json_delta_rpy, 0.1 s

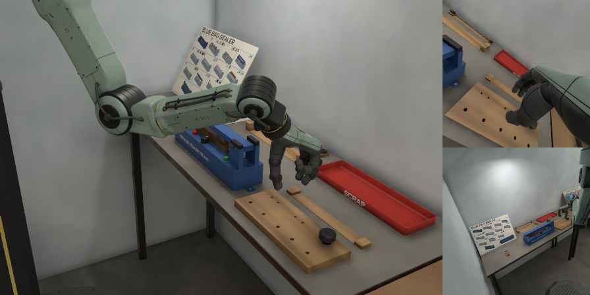R 468 -443 120, 0 1 -100, 100 -8 0, 50, tips 19 22 149, 31 91 150, 8 91 150, -14 48 80. Base. Camera -225 -1154 671, 51 74 -43, 83 -56 2

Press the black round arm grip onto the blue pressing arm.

{"arm": {"position": {"x": 0.7, "y": -22.0, "z": -6.5}}}
